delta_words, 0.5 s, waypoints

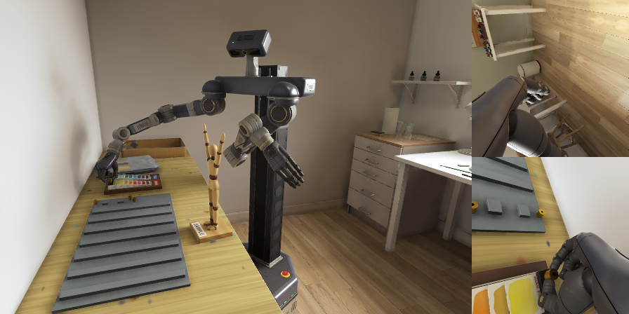R -582 483 1250, 0 100 1, -38 1 -92, 3, tips 18 34 105, 18 61 106, 7 43 73, -10 40 65, -22 39 59. L 205 347 994, 69 65 31, -14 -29 95, 96, tips 15 12 123, 21 -106 124, 4 -106 125, -13 -107 122, -28 -104 102. Base. Camera 533, 0 27 96, 100 -1 0

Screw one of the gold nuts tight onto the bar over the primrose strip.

R right 2 cw 19 close 3t501516493i503484493m500500495r500500495l502500497 L right 0 tipaway 0 B500500500
